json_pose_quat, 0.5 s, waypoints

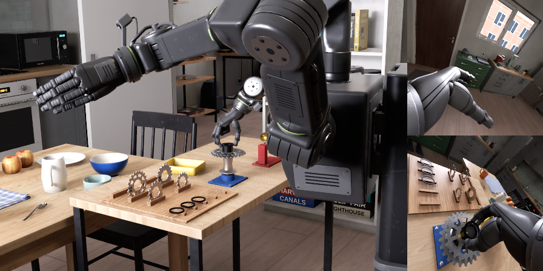R 481 -450 121, -1 -1 -100, 87 50 -1, 37, tips 12 14 104, 20 64 105, 5 65 105, -8 36 47, -19 35 43. L 450 405 425, 89 4 -45, 4 -100 0, 81, tips 13 10 103, 18 -89 104, 3 -89 105, -11 -90 102, -24 -88 86. Base. Camera -186 1182 567, 41 -88 -23, -91 -41 -3
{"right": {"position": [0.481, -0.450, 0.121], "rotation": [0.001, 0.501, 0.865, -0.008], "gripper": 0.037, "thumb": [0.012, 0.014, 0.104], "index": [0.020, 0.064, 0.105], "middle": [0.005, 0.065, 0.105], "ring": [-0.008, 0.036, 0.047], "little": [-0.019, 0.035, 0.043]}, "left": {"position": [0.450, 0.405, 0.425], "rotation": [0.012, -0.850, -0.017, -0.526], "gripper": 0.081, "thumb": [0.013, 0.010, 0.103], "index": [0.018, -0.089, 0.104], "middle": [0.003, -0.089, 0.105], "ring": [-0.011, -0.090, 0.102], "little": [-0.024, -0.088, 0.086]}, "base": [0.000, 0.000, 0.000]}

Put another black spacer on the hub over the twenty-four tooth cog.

{"right": {"position": [0.481, -0.450, 0.109], "rotation": [-0.019, 0.501, 0.865, 0.002], "gripper": 0.023, "thumb": [0.012, 0.025, 0.102], "index": [0.019, 0.058, 0.104], "middle": [0.005, 0.059, 0.104], "ring": [-0.008, 0.035, 0.047], "little": [-0.018, 0.034, 0.044]}, "left": {"rotation": [0.012, -0.850, -0.018, -0.527]}}
